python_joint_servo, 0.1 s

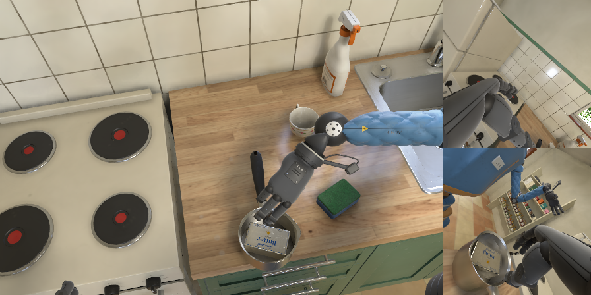R joints 100 88 -103 117 -41 49 89, 407 -302 131, 33 29 -90, -4 95 30, 48, tips 17 14 124, 26 79 125, 6 79 124, -13 41 66. L joints 51 19 -9 130 59 -85 94, 467 70 368, 3 -98 -22, -99 -5 10, 96, tips 17 13 122, 29 -106 124, 6 -107 125, -18 -107 121. Torso joints 385. Camera 246 40 894, 37 -45 -81, -82 -58 -6
right.servo_j([1.745, 1.544, -1.795, 2.035, -0.719, 0.862, 1.550])
right.gripper.move(0.048)
right.move_thumb(0.017, 0.014, 0.124)
right.move_index(0.026, 0.079, 0.125)
right.move_middle(0.006, 0.079, 0.124)
right.move_ring(-0.013, 0.041, 0.066)
left.servo_j([0.883, 0.324, -0.160, 2.269, 1.021, -1.479, 1.635])
left.gripper.move(0.096)
left.move_thumb(0.017, 0.013, 0.122)
left.move_index(0.029, -0.106, 0.124)
left.move_middle(0.006, -0.107, 0.125)
left.move_ring(-0.018, -0.107, 0.121)
torso.move(0.385)

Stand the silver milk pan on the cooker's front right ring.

right.servo_j([1.712, 1.591, -1.808, 2.022, -0.647, 0.776, 1.558])
right.gripper.move(0.043)
right.move_thumb(0.017, 0.019, 0.124)
right.move_index(0.027, 0.076, 0.124)
right.move_middle(0.006, 0.076, 0.124)
right.move_ring(-0.013, 0.041, 0.065)
